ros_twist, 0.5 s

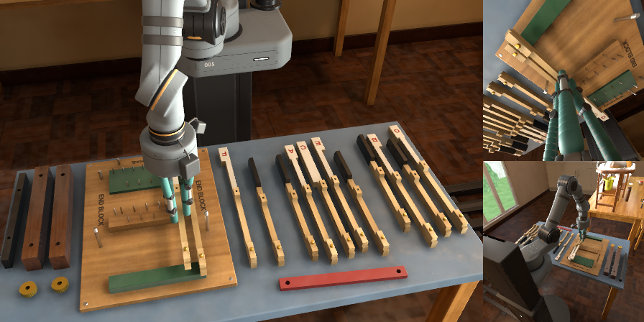R 525 -150 80, 2 0 -100, 0 -100 0, 20. Base. Camera 1219 -150 840, -72 14 -67, 19 98 0

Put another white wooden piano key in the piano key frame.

twist: {linear: {x: -0.001, y: 0.000, z: -0.025}, angular: {x: 0.00, y: -0.01, z: 0.00}}
gripper: {position: 0.012}
cmd_vel: {linear: {x: 0.000, y: 0.000}, angular: {z: 0.000}}
